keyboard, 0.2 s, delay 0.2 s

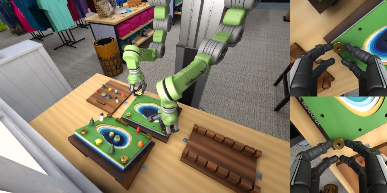R -98 555 593, 0 100 0, -85 -1 -52, 23, tips 18 -19 147, 18 20 147, -18 8 143, -18 -8 143. L 52 556 326, 0 100 1, -35 -1 94, 23, tips 19 19 147, 18 -20 147, -18 -15 146, -18 14 146. Base. Camera 622, -7 71 70, 100 10 0

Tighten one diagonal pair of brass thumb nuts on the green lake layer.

R> a3 f1 s3 q15 z7 thumb 0 -2 1 index 0 2 0 middle 0 4 1 ring 0 -3 1 L> a3 f1 w4 q15 z8 thumb 0 1 0 index 0 -2 0 middle 0 -3 0 ring 0 4 0
